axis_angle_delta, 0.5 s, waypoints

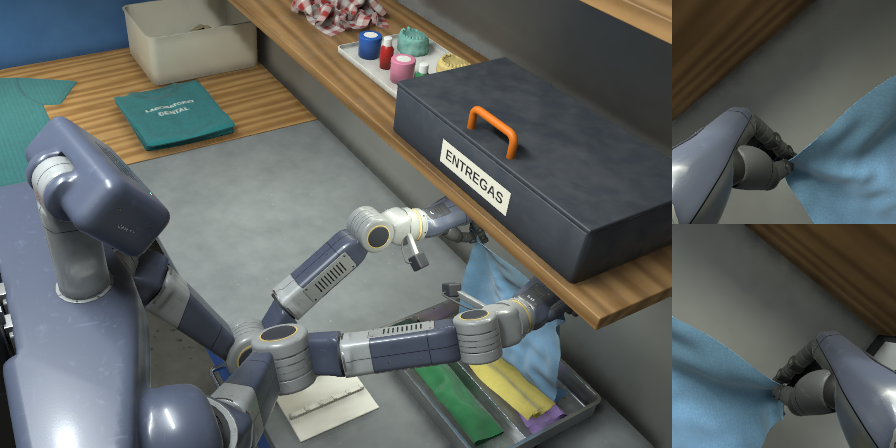R 760 -110 286, 69 13 -71, 69 13 71, 0, tips 15 43 124, 21 51 126, 3 45 125, -12 47 122, -27 49 109. L 749 96 277, 70 -6 -71, -70 7 -71, 0, tips 14 -46 123, 23 -51 126, 2 -48 125, -12 -47 122, -28 -48 110. Base. Camera -3 -712 1126, 38 69 -62, 89 -45 4

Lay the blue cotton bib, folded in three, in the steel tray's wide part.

right position: -4.7 -0.3 -5.4; rotation: 0.14 0.77 0.63 0.1; thumb: 0.4 2.8 -1.5; index: -0.2 -2.0 -0.9; middle: 0.2 -0.6 -0.4; ring: 0.0 0.1 0.0; little: 0.0 0.0 0.0
left position: -4.7 -0.3 -5.4; rotation: 0.32 0.92 0.22 0.1; thumb: 0.5 -2.7 -1.5; index: -0.4 2.0 -0.9; middle: 0.2 0.9 -0.5; little: 0.0 0.0 0.0
base: 0.0 0.0 0.0
